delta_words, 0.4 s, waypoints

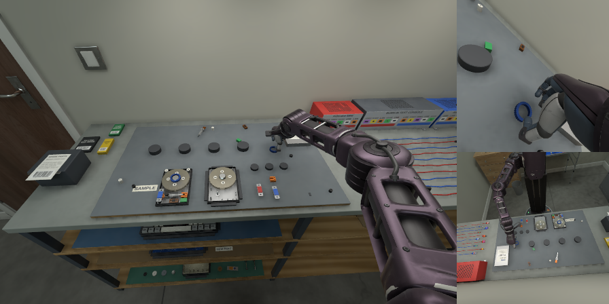R 187 495 574, 0 100 0, -6 0 100, 26, tips 13 13 90, 13 67 91, 5 37 62, -8 34 55, -18 33 50. Base. Camera 1369, 0 68 73, 100 0 0

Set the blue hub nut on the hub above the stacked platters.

R right 1 down 20 tipaway 0 close 1t500500500i500500500m500500500r500500499l500500500 B500500500
